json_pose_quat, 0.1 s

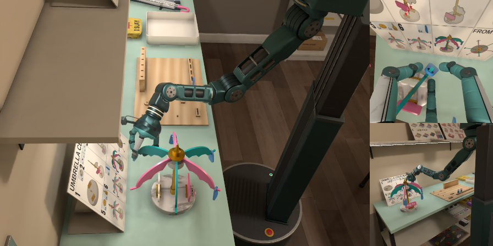R 568 397 164, 26 28 -92, -11 -94 -32, 39, tips 0 -29 152, 24 14 153, -23 13 153. Base. Camera 316 1183 1183, 8 -69 -72, -98 -19 7
{"arm": {"position": [0.568, 0.397, 0.164], "rotation": [0.152, -0.978, 0.076, -0.123], "gripper": 0.039, "thumb": [0.000, -0.029, 0.152], "index": [0.024, 0.014, 0.153], "middle": [-0.023, 0.013, 0.153]}, "base": [0.000, 0.000, 0.000]}

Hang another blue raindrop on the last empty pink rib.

{"arm": {"position": [0.563, 0.395, 0.201], "rotation": [0.147, -0.977, 0.063, -0.143], "gripper": 0.042, "thumb": [0.000, -0.030, 0.153], "index": [0.025, 0.015, 0.153], "middle": [-0.025, 0.014, 0.153]}}
